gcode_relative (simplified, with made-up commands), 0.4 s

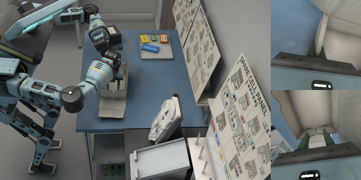R 548 -90 87, 0 0 -100, 100 2 0, 46. L 556 119 24, 43 0 -90, 1 -100 0, 9. Base. Camera 680 -1309 1318, -1 70 -72, 100 4 3

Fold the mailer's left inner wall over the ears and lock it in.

T1 G91 G1 X-6.6 Y-28.4 Z38.3 A-0.1 B0.0 C-18.2 S12.0
T2 G91 G1 X0.0 Y0.0 Z0.0 A0.0 B0.0 C0.0 S6.9
